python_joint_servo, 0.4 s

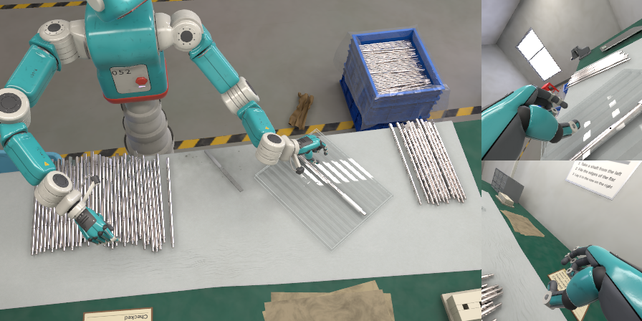R joints 99 33 -108 67 -35 16 154, 507 -54 138, 14 52 -84, 85 37 37, 16, tips 11 13 72, 11 49 73, 4 29 49, -6 26 44, -14 26 39. L joints 32 34 2 78 -37 -100 99, 337 456 79, 12 53 -84, 48 -77 -42, 12, tips 10 -15 82, 10 -44 82, 4 -29 49, -6 -27 44, -14 -26 39. Torso joints 284. Camera 1006 122 1181, -53 10 -84, 15 99 2
right.servo_j([1.720, 0.582, -1.892, 1.176, -0.610, 0.284, 2.694])
right.gripper.move(0.016)
right.move_thumb(0.011, 0.013, 0.072)
right.move_index(0.011, 0.049, 0.073)
right.move_middle(0.004, 0.029, 0.049)
right.move_ring(-0.006, 0.026, 0.044)
right.move_little(-0.014, 0.026, 0.039)
left.servo_j([0.566, 0.588, 0.035, 1.365, -0.644, -1.738, 1.725])
left.gripper.move(0.012)
left.move_thumb(0.010, -0.015, 0.082)
left.move_index(0.010, -0.044, 0.082)
left.move_middle(0.004, -0.029, 0.049)
left.move_ring(-0.006, -0.027, 0.044)
left.move_little(-0.014, -0.026, 0.039)
torso.move(0.284)

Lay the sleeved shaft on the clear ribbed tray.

right.servo_j([1.723, 0.581, -1.894, 1.176, -0.610, 0.286, 2.697])
right.move_index(0.011, 0.049, 0.072)
right.move_middle(0.004, 0.029, 0.048)
left.servo_j([0.502, 0.544, 0.136, 1.740, -0.756, -1.940, 1.460])
left.gripper.move(0.010)
left.move_thumb(0.010, -0.017, 0.082)
left.move_middle(0.004, -0.029, 0.048)
left.move_ring(-0.007, -0.026, 0.043)
torso.move(0.283)
